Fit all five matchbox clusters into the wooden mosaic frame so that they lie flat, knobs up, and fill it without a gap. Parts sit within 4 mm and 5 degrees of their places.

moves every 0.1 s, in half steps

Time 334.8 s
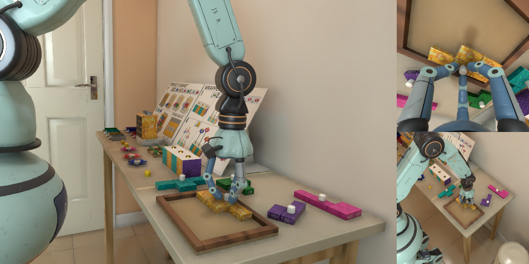C510 R516560404500600500458500591016t500484646i514508646m487508646e474421396

Rt500523487i471483479m529483478
R500498500i474485481m525485481
R500496500t500520489i475486482m525486482
R500496500
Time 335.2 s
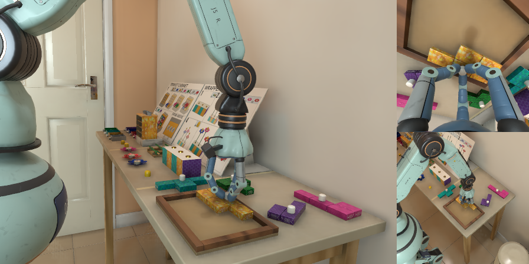C510 R516559404500600500458500591009t500487645i511506644m489506644e474421396

R502496501500502500500
R503496503500504500500
hold
hold
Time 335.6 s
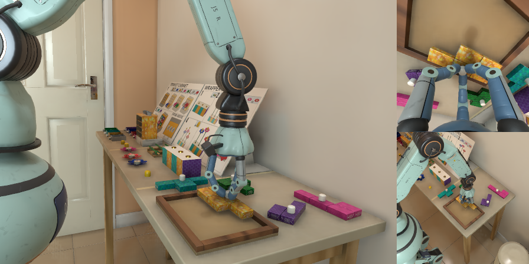C510 R516558404500600500460500592009t500487645i511506644m489506644e474420396

hold
R503502505496506502500
R505504510492512504500
R504506508493510502500
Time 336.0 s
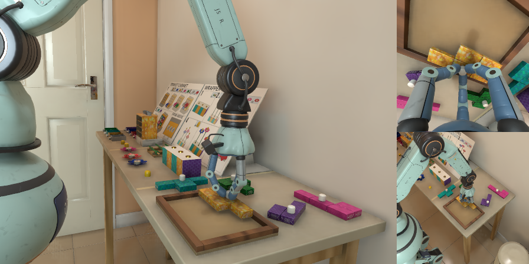C510 R517559405499600497464502593009t500487645i511506644m490506644e474421398

R502506504
R502504501
R502504501
hold
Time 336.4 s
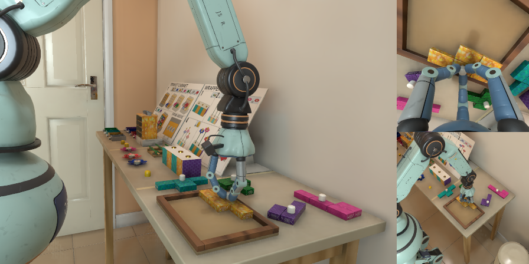C510 R517560405498600496465503594009t500487645i511506644m490506644e475422399

Rt500520488m524485482
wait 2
R500498500t500511494i487492492m513492492
Rt500500501i499500500m501500500
Rt500498500i502501500m498501500
Rt500496500i503502500m497502500
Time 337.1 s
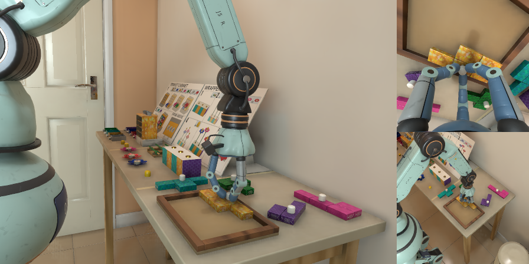C510 R517560405499600496465503594013t500485646i512507645m488507645e475422399

Ri503502499m497502499
R500496500
R500482500t500498501i503502501m496502501
R504466498500504500500t500497501i504502502m496502502
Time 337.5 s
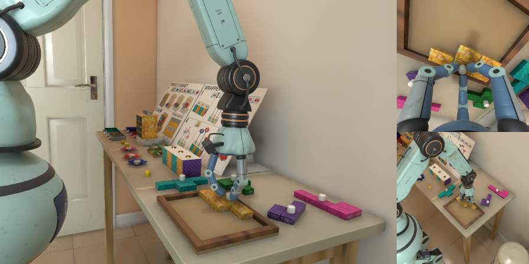C510 R517559405498600496465503594019t500482645i515509644m486509644e474421398

R530458489501520498500t500496501i504502502m496502502
R561462478503538497500
R584476469504552498500m498501501
R594494466503558500500
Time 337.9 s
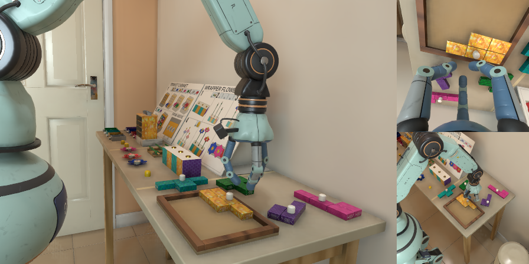C510 R528550401499600498490502599027t500478646i519511646m482511646e475421395

R595504465501560498500i501501500
R585510467503554497500t500499500
R565518476503540497500
R538526485501524498500
